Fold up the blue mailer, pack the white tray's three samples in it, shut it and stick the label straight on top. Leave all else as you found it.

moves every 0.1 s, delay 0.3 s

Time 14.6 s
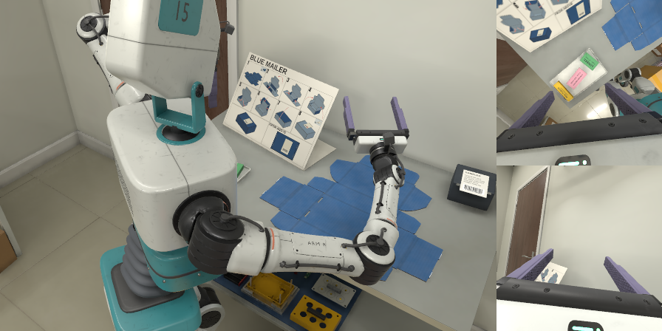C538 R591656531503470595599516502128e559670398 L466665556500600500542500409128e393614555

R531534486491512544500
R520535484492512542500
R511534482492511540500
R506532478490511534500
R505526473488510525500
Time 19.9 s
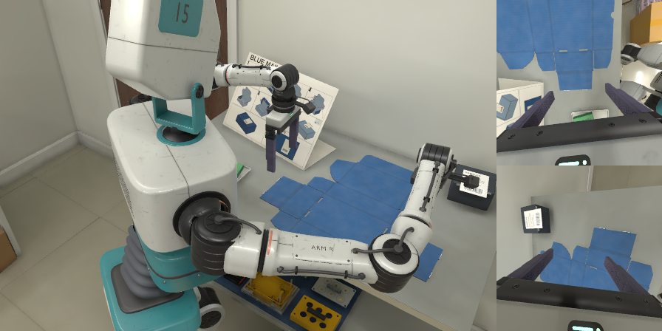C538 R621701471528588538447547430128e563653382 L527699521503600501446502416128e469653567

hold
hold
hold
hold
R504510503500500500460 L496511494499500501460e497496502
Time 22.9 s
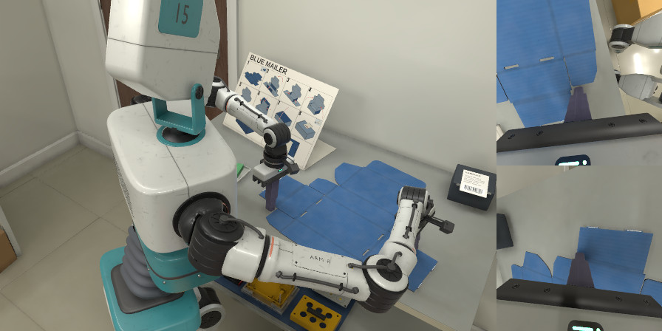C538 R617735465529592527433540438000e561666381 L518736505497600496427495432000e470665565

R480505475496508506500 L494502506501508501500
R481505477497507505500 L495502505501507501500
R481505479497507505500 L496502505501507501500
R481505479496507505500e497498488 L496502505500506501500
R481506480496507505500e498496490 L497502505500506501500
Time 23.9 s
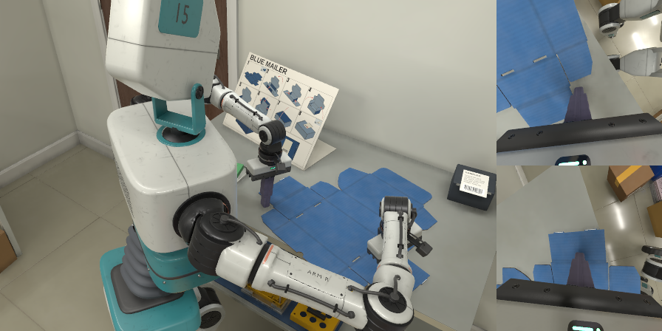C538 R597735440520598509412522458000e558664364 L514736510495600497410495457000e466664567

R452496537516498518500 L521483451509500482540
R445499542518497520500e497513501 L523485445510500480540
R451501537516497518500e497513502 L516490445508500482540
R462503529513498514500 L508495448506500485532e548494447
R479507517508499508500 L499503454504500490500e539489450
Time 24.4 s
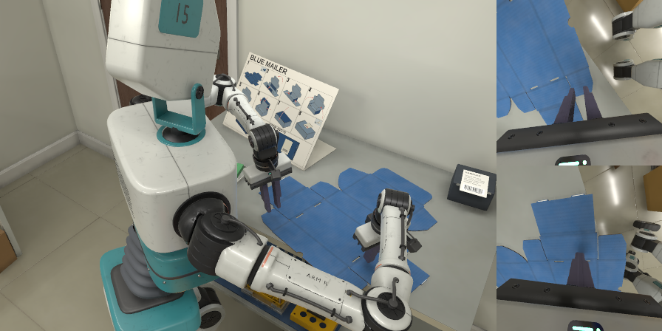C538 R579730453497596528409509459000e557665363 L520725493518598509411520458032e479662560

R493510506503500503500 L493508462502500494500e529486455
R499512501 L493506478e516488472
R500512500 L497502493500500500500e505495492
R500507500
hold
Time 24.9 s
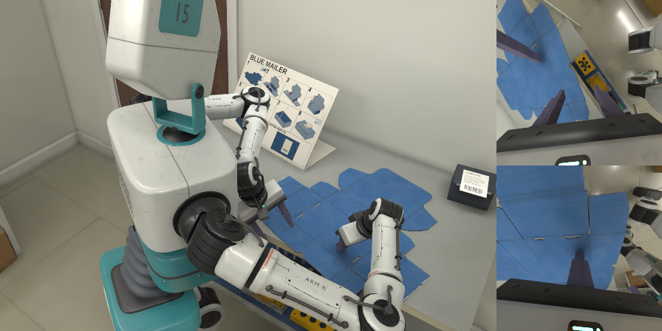C538 R565733463480588542409500458000e555671363 L522725468538591518418542461072e504658532

hold
hold
R505494499499500499500 L497490505500500500460
R515484498498499497500 L494481512499500502460e495481514
R536484497495496492500 L492488524496497506460e485476532
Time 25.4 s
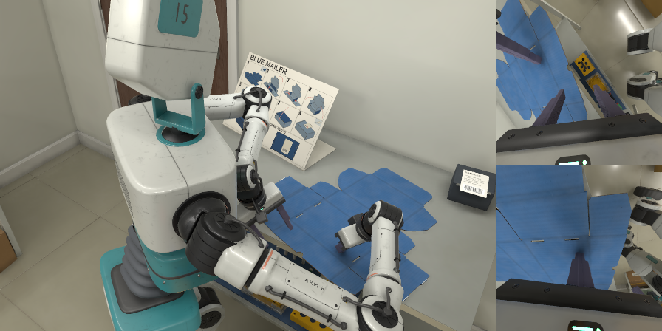C538 R565734463480588543409500458000e555672363 L521725467538591518418542461072e505657530

R554493496491494488500 L491501537493493511500e470489549
R565500496489493485500 L490511547491491515460
R570502495488493483500 L488516552489490517466e444513558
R571502494488493482500 L489518552489490517500e442516548
R567502495489493483500 L490518549490491516500
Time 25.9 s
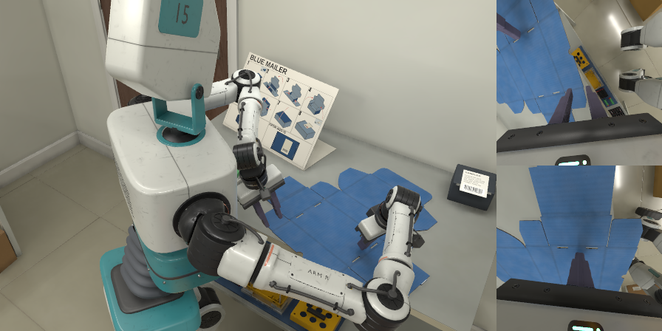C538 R584729462490594533413508451000e558668369 L517722481526596513417529453032e498650543

R550506495491495486500 L493518537493493512500
R530510496494497491500 L498518522496495507500
R513513498 L502517510499498503500
R500515499499500498500 L505515503
R492510499 L508509501
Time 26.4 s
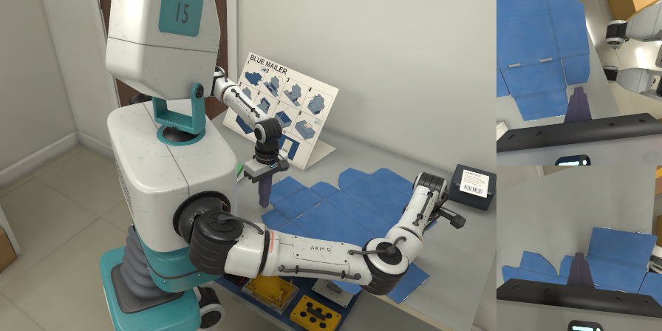C538 R616732459513598514423519439000e562662388 L513732505497600497422496437000e470656566

R487504497500501499500 L509503501500501500500
R484503490500503500500e500498479 L508502503500503499500
R482503483500506501500e499498474 L503503504500505499500
R481503479500507501500 L500503505501507499500
R480503479499507501500 L498503507501507499500
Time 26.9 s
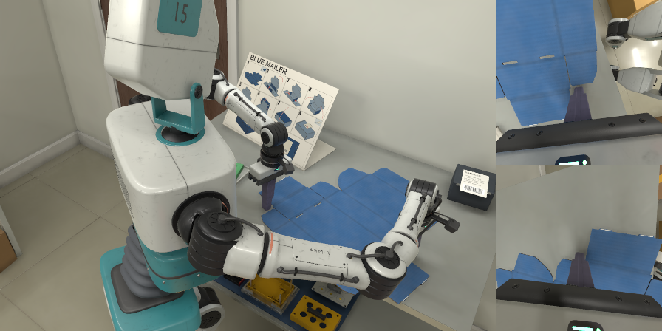C538 R614736458517598513424521439000e562664387 L515736507494600496422493438000e470659566

R481503481498507502500 L497502507501507499500
R482503483499506502500 L497502506501506500500
R483503483499506502500 L497502504500506500500
R483503483499506502500 L497502504500506500500
R483503483499505501500 L497502504501506501500
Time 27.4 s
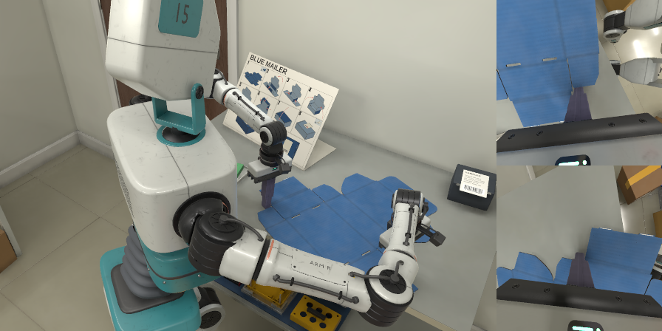C538 R604736448519598511417522450000e560664373 L514736508496600497415495448000e469658567

R484501485499505501500 L497501503501505501500
R489493491500503502500 L497492502501503500500
R492484500501501503500 L499482497501501498540
R482482515506499507500e501493500 L507478481504500492540e515488495
R466489528511498513500e500500500 L514480464507500487540
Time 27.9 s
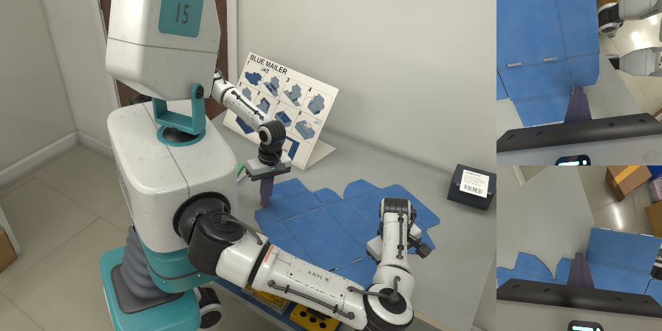C538 R596736440519598509412521458000e557664364 L513736510495600498410494457000e468658567

R453496537516498518500e498509500 L521482451509500482540
R445499542518497520500e497514501 L523485444509500480540
R451501537516497518500e496515501 L516490445508500482532
R462503529513498514500e496514501 L508496449506500485500
R479507517508499508500 L499503454504500490500
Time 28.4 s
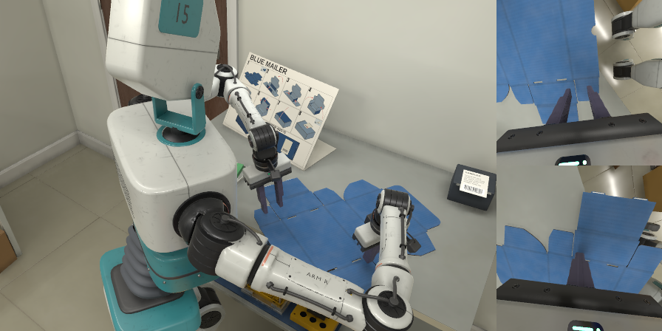C538 R578730453497596528409509459000e557664362 L520725493518598509411520459050e480654560

R493511506503500503500 L492507462502500494500
R499512501 L493506478501500497500
R500511500
R500507499
L500501500
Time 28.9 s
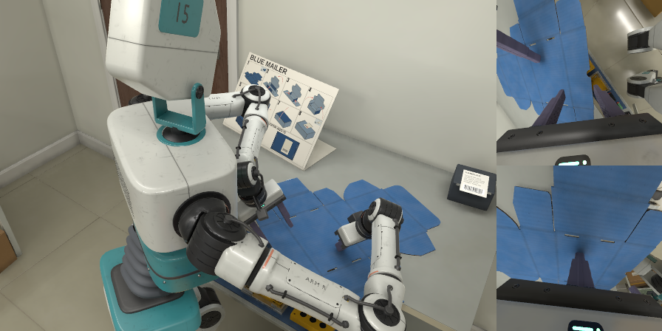C538 R565733463480588542409500458000e555671363 L521725468538591518418542461072e504656532

hold
hold
R500506499 L507513504
R501506500 L513526507
R501507500 L515526507
L515517506
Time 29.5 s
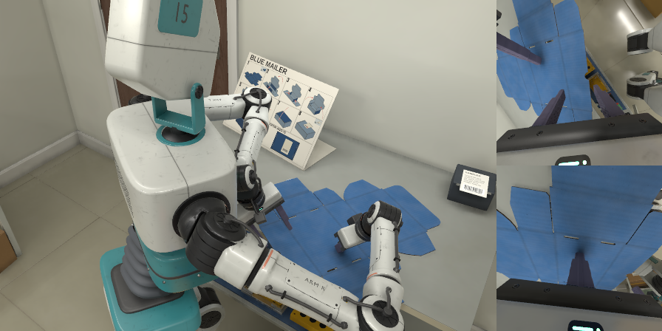C538 R565734463480588543409500458000e555672363 L521726467538591518418542461072e505657529

L511497505
L508477504
R500507499 L513467505
L518466507
L525470510
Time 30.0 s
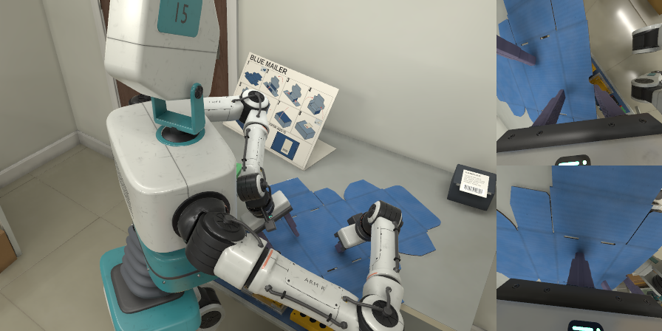C538 R565734464480588543409501458000e555672363 L527734470537591518417541462073e503660533

L531477513499500500500
L535487515498500502500
L535497516497499504500
L534507516497499506500
L531516515497500508500
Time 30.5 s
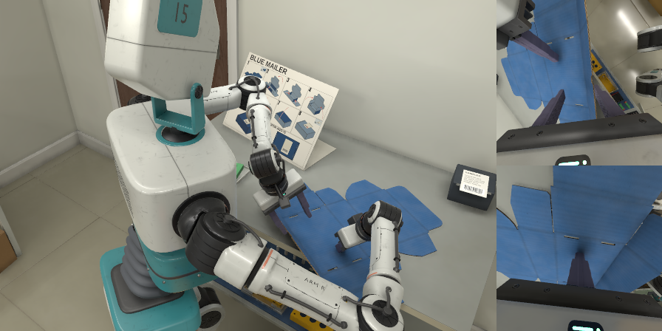C538 R565734464481588543409501458000e555672363 L536719475536592517417540462072e501651538

L525522513496500509500
L519523510496500508500
L511515506
L506510505
L505508504501499498500
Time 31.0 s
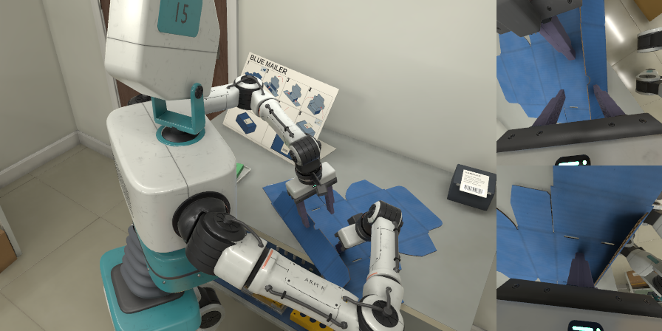C538 R565734464481588543409501458000e555672363 L552723482522597510412524459072e500654540

Le500500500
hold
hold
hold
hold
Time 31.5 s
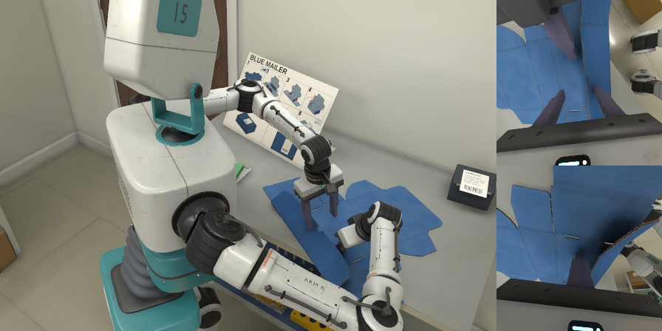C538 R565734464481588543409501458000e555672363 L554726482517598507411518459073e500655539

hold
hold
hold
hold
hold
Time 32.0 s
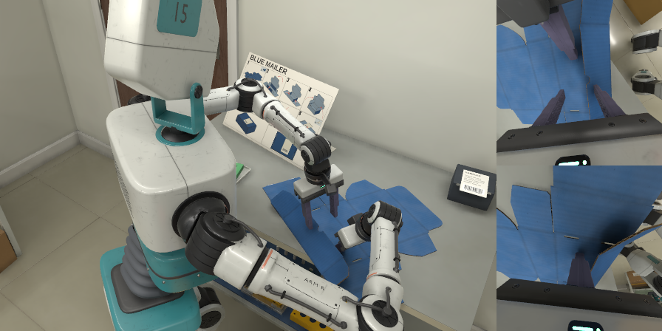C538 R565734464481588543409501458000e555672363 L554726483517598507411519459073e500655539

hold
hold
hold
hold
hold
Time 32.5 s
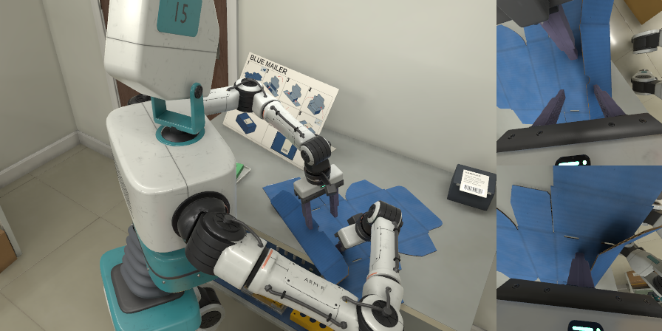C538 R565734464481588543409501458000e555672363 L554726483517598507411519459072e500655539

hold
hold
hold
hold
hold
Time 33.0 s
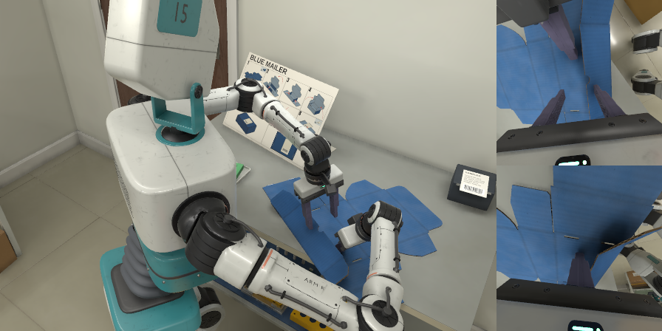C538 R565734464481588543409501458000e555672363 L554726483518598507411519459072e500655539

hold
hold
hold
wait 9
L492499498501500500466
L481494494500501502500
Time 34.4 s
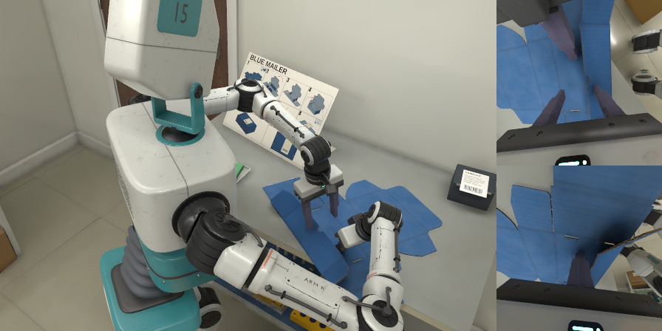C538 R565734464481588543409501458000e555672363 L554726483518598507411519459072e500655539

L475493490499501503500
R501504496500501501540 L475493489499501502500
R510487486504503504540 L477498490499501503500
R519469475509505509540 L479504491499500504500
R517463480512511515540 L478508489499500504500e501503498
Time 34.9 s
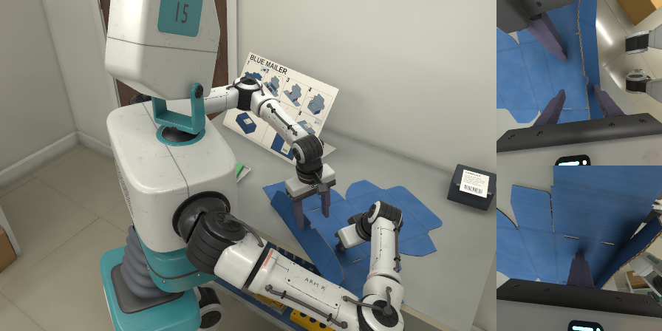C538 R565734464480588543409501458000e555672363 L546724479515599506410516459060e499654541

R510470488511516521540 L480508490499500503462e501503498
R507475493510519525540 L489505495499500502500e500501500
R508476494510520527540 L496502498e500501500
R510480495509518526540
R513484496508516525521
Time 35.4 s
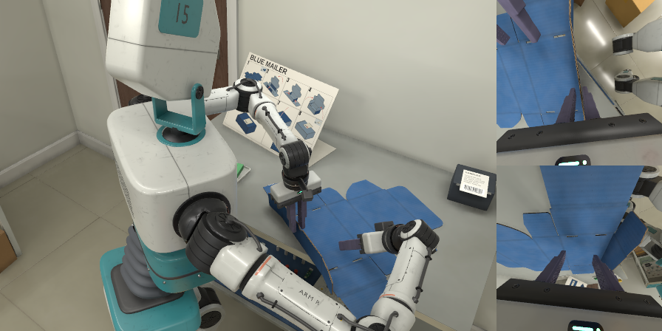C538 R572719455470572563405482475078e550670351 L535726475510599504409511460006e499656541

R516488496506513525500
R520491496505511525500
R523494497504509524500
R524497497504508523500 L500498501
R525498497504507523500 L497489505498500503500
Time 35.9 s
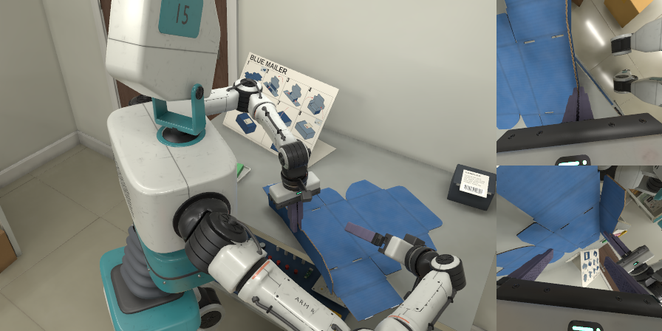C538 R578710452464547581418442497128e547672347 L534726474509599504409510460002e499656541

R524498497503507522500 L494478508497499506500
R515498499501504513500 L493473510497499508500
L493472510497499508500
L493472510496499508500
L493473510496499508500
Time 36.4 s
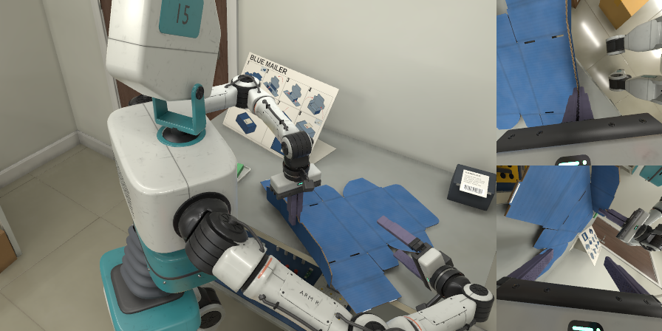C538 R592708450461521590454411501128e551678359 L533720477503600501409503459002e497654543

L494475509497499507500
L494478508498499506500
L496485505499499504500
L498492503499500502500
L499497501
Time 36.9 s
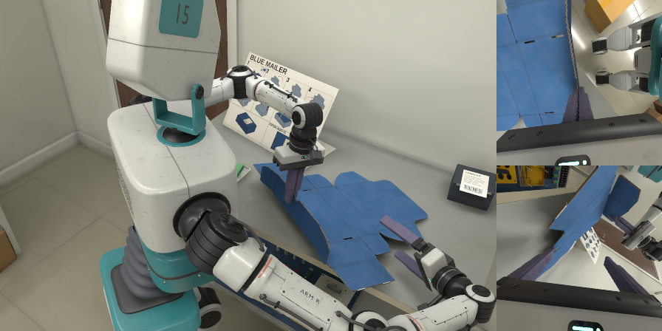C538 R592708450461521590455411502128e551678360 L529706482490599495410489458002e495649547

hold
L500500500
hold
R500502500
R502510501501501502500
R504518503501501505500
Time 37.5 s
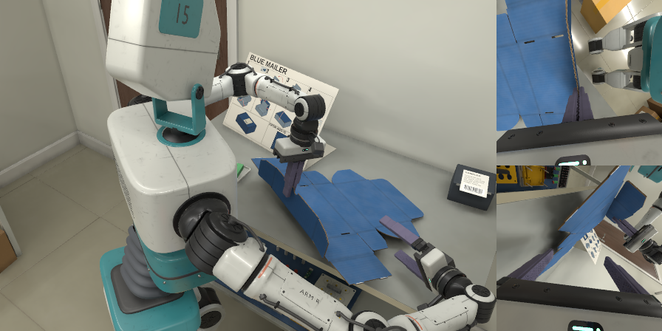C538 R592708450461521590455411502128e551678360 L528702483486599493410485458002e494647548

R504521505500501505500
R501520509500501504500
R493514521
R485506534500500501500
R481501542
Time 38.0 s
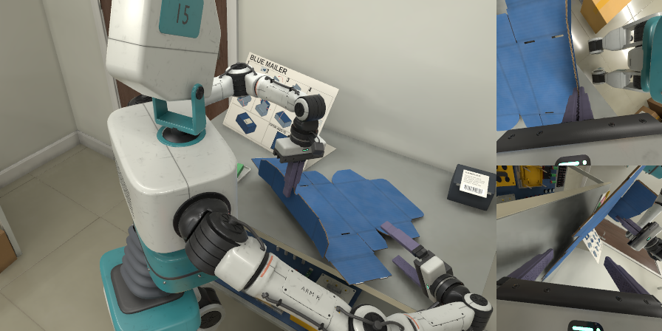C538 R594715452461518590460408502128e552681366 L528702483486599493410485458002e494647548

R480500544 L500502500
R479500544 L498516499502499496500
R481500541 L497531499504499492500e495508506
R489500525 L496536498504500490500
R496500508 L496536498504500490500
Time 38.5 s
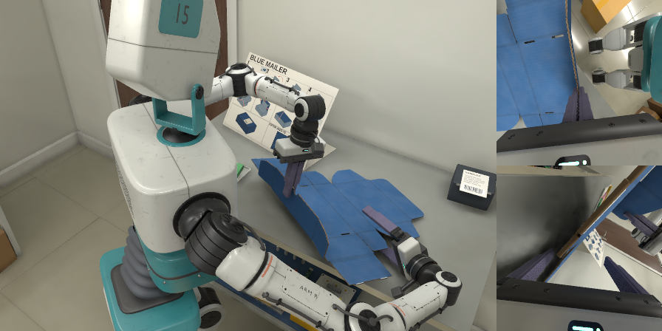C538 R585718472461517590462408501128e551686371 L528703483487599494410486458002e494647548

L497537498505501490500
L497535499505501491540
L498521499503500495540
L499506499501500499540
L500501500500500501540
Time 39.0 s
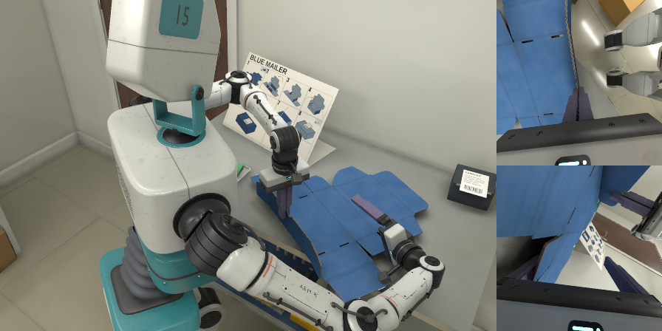C538 R581718481461518590462408502128e550689374 L526723482507600503410507457002e492654550

L500501500500500501540
L500500500500501500540
L500499500500501500540
L500499500500500500540
L500500500500500500540
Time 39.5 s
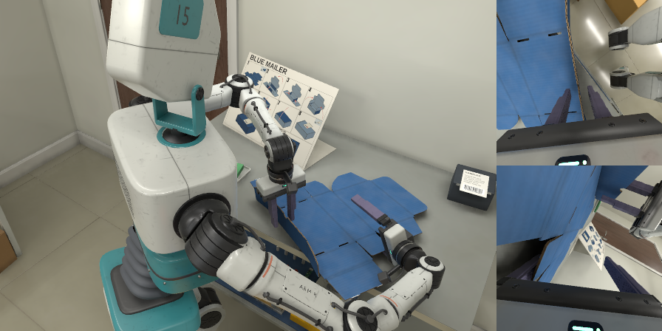C538 R581718481461517590462407501128e550689374 L526727482509599505410510457042e492656549

L500500500500500500534
hold
hold
L503501501499500502500
L518508509496500509500
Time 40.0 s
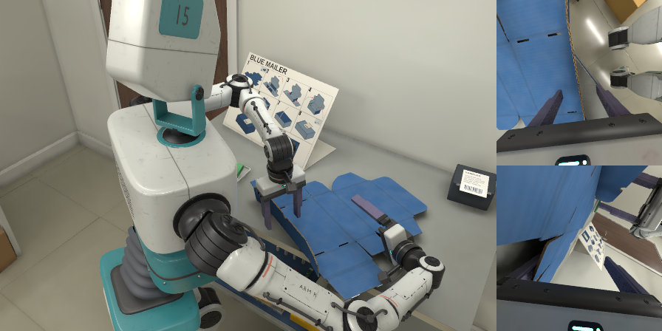C538 R581718481461517590462407501128e550689374 L526726482509599504410510458095e492656549

L532514516493500514500
L525516512494500511500
L510514504
L502513501
R499499499500500498500 L501513501
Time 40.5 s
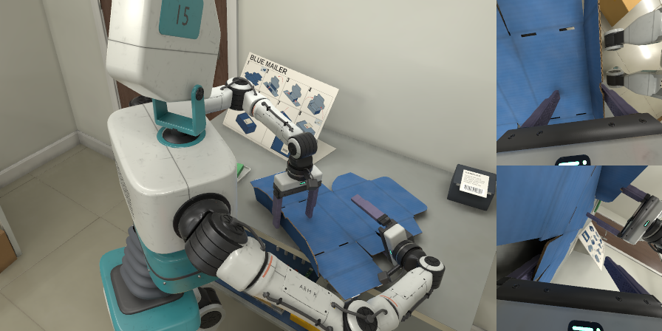C538 R581718481461517590462407501128e550689374 L535730487495600498410494457100e493659549

R490496496503496491500 L500511501
R482492492506493482500
R477493490509492475500
R475498489511492471472
R478505490511491470500e490501482
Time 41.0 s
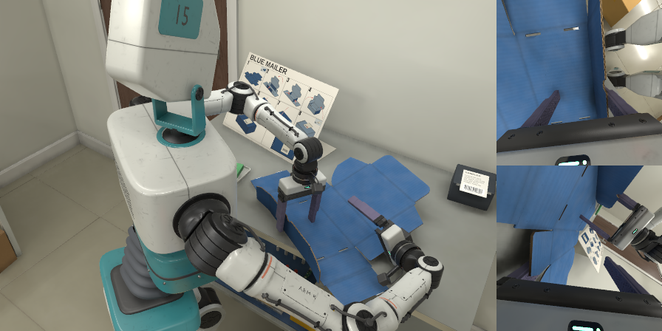C538 R579718480460518590456410499128e550689372 L536735487495600497410494458099e493661547

R483511491510491469460
R488515493510490469460
R492516495510490470460
R496516498508491473466
R499514500506491476460
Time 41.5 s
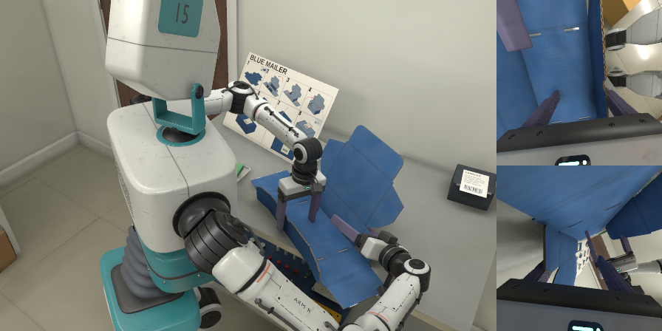C538 R569720474460525588415454474081e545690361 L536735487495600497410494458099e493661547

R504512502504493483500
R505510503502496491480
R504507502501498497500
R497508500
R498508500499499501500
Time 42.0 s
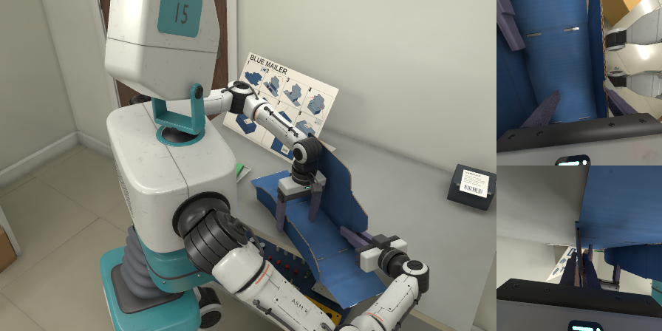C538 R571725474461530587409499459007e544692363 L536735487495600497409495458099e493661547

R499508501
R500508501
R500508501
R500510501
R500512501
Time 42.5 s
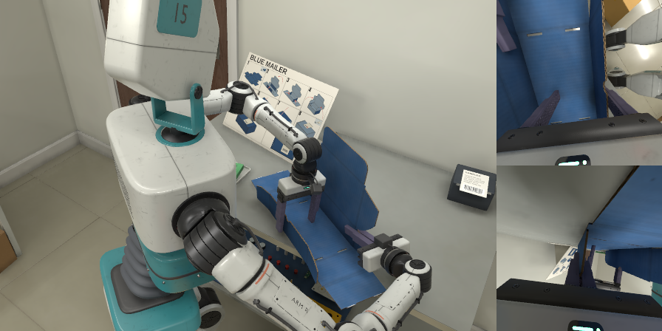C538 R572724474461530587409501459002e544692365 L536735487495600497409495458099e493661547

hold
hold
R499509501 L490479503
R499506501 L477454505499500502463
L465451510498500502500e480474525
L455462517497500503500e470481530
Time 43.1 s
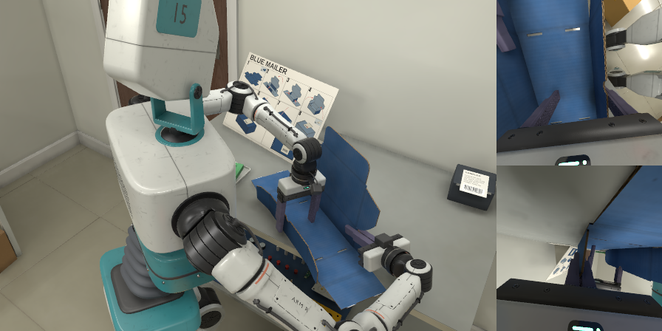C538 R572724474460530587409500459002e545692365 L536735487495600497409495458099e493661547

L447472522495500503500e456490536
L443481526495501503500e447494536
L446497527
L455514526501501502500
L474534518503500499500
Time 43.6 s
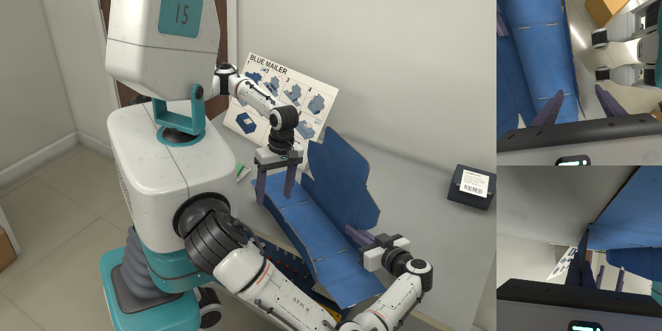C538 R572724474460530586409500458002e545693365 L519715492493600493410491458079e479652562

L494546511504500496500
L512538512503500494500
L524522515502500492500
L532511513500500490500
L536507508499500490500
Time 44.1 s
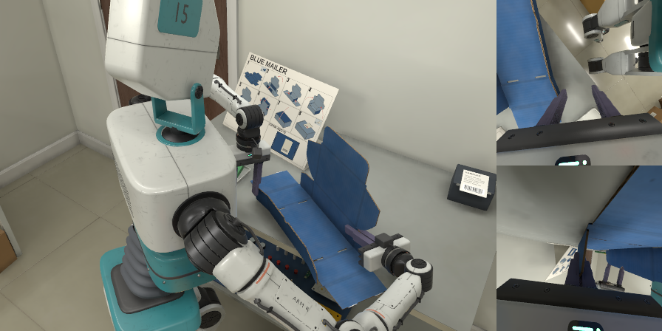C538 R572724474460530586409500458002e545692366 L497725505495600493409493459062e458657571

L538505497498499492500
L536502485496499495500e523502492
L530502472
L517500467
R496506501 L504499465
